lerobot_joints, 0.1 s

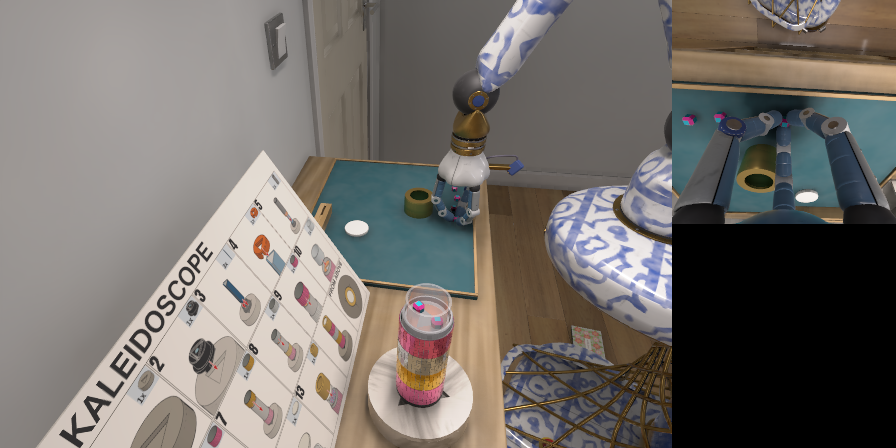R joints -9 22 12 130 -9 29 -58, 385 118 843, 1 0 -100, 7 100 0, 8, tips 0 -11 146, 11 6 145, -11 6 146. Torso joints 498. Base. Camera 158 806 1364, 49 -63 -61, -81 -58 -5
{"j1.pos": -9.4, "j2.pos": 21.5, "j3.pos": 11.8, "j4.pos": 129.9, "j5.pos": -8.8, "j6.pos": 28.9, "j7.pos": -57.8, "grip.pos": 6, "thumb_x.pos": 0.0, "thumb_y.pos": -11.4, "thumb_z.pos": 145.7, "index_x.pos": 10.8, "index_y.pos": 6.1, "index_z.pos": 145.4, "middle_x.pos": -10.6, "middle_y.pos": 5.7, "middle_z.pos": 145.6, "t1.pos": 498.5, "forward.pos": 0.0, "left.pos": 0.0, "turn_left.pos": 0.0}

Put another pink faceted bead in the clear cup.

{"j1.pos": -9.0, "j2.pos": 19.2, "j3.pos": 12.6, "j4.pos": 129.4, "j5.pos": -7.8, "j6.pos": 31.7, "j7.pos": -58.2, "grip.pos": 0, "thumb_x.pos": 0.0, "thumb_y.pos": -4.1, "thumb_z.pos": 141.8, "index_x.pos": 1.2, "index_y.pos": 1.0, "index_z.pos": 139.6, "middle_x.pos": -1.6, "middle_y.pos": 0.8, "middle_z.pos": 140.8, "t1.pos": 498.5, "forward.pos": 0.0, "left.pos": 0.1, "turn_left.pos": 0.0}
